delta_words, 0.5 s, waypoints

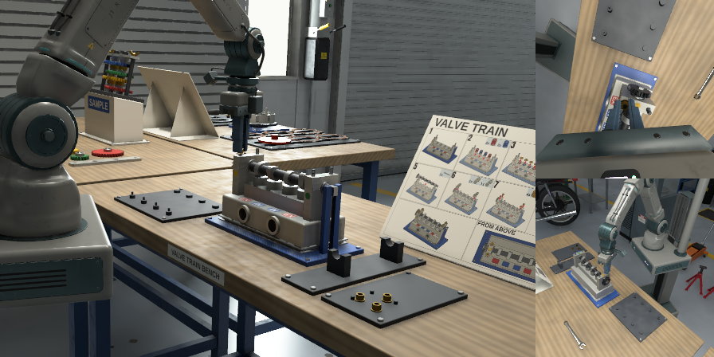R -50 244 1453, 0 100 0, 47 0 88, 12. Base. Camera 1244, 1 21 98, 100 -4 0

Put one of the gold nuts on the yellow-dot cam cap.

R right 1 down 1 near 1 cw 67 tipright 1 close 12 B500500500
